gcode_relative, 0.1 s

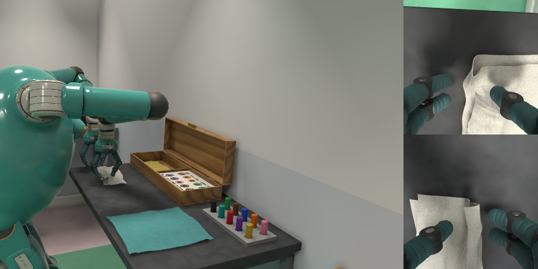R 286 38 45, -1 1 -100, -100 0 1, 38, tips 0 -28 146, 12 27 147, -12 27 147. L 280 219 41, 0 -1 -100, 100 0 0, 41, tips 0 30 146, 12 -29 147, -12 -29 147. Base. Camera -88 -1377 508, 49 85 -19, 87 -48 6

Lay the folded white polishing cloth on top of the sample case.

T1 G91 G1 X0.4 Y-0.2 Z-4.9
T2 G91 G1 X0.5 Y0.4 Z-4.8
